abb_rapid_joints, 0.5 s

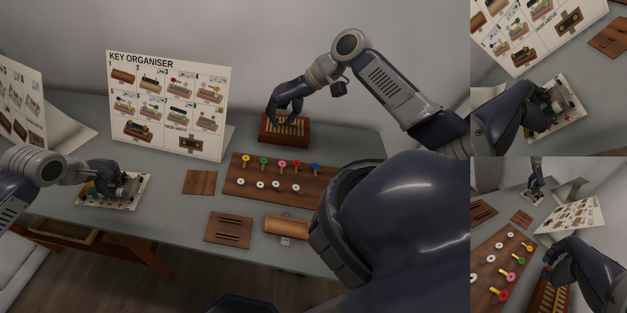R joints 90 82 -74 87 110 -82 -50, 418 -422 160, 1 0 -100, 68 73 1, 13, tips 15 33 124, 23 61 125, 6 61 125, -10 40 66, -22 39 60. L joints 29 71 -82 82 62 -67 12, 555 62 41, -9 11 -99, -77 62 14, 9, tips 16 -30 124, 16 -64 125, 6 -45 62, -10 -43 56, -22 -42 51. Torso joints 509. Base. Head -34 50. Camera 98 -45 566, 54 -36 -76, -56 -83 0
T_ROB_R: MoveAbsJ [90.4,82.3,-73.7,87.3,110.1,-81.8,-50.5], vmax, fine, tool0;
T_ROB_R: g_MoveTo 12.5;
T_ROB_R: Set_thumb [14.6,33.3,123.8];
T_ROB_R: Set_index [23.3,60.6,125.0];
T_ROB_R: Set_middle [6.3,61.0,124.9];
T_ROB_R: Set_ring [-10.1,40.0,65.8];
T_ROB_R: Set_little [-21.6,38.9,59.6];
T_ROB_L: MoveAbsJ [29.0,71.1,-81.7,81.9,62.2,-66.8,11.9], vmax, fine, tool0;
T_ROB_L: g_MoveTo 9.3;
T_ROB_L: Set_thumb [15.8,-30.3,123.8];
T_ROB_L: Set_index [16.1,-64.0,125.1];
T_ROB_L: Set_middle [6.3,-45.3,62.4];
T_ROB_L: Set_ring [-9.7,-42.7,55.9];
T_ROB_L: Set_little [-22.2,-42.1,50.7];
Set_torso [509.1];
Set_base [0.0,0.0,0.0];
Set_head [-33.9,49.6];

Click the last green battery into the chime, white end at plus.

T_ROB_R: MoveAbsJ [90.1,82.3,-73.7,87.0,110.0,-81.8,-50.5], vmax, fine, tool0;
T_ROB_R: Set_thumb [14.7,33.1,123.9];
T_ROB_R: Set_middle [6.4,61.7,125.2];
T_ROB_R: Set_ring [-10.1,39.9,65.7];
T_ROB_R: Set_little [-21.4,38.9,59.8];
T_ROB_L: MoveAbsJ [28.9,69.4,-82.7,80.7,60.7,-65.2,11.2], vmax, fine, tool0;
T_ROB_L: g_MoveTo 0.0;
T_ROB_L: Set_thumb [19.9,-63.0,108.9];
T_ROB_L: Set_index [21.1,-31.7,109.9];
T_ROB_L: Set_middle [6.3,-44.6,63.2];
T_ROB_L: Set_ring [-9.9,-42.1,56.5];
T_ROB_L: Set_little [-21.9,-42.1,50.6];
Set_base [0.1,0.0,0.0];
Set_head [-33.8,49.5];
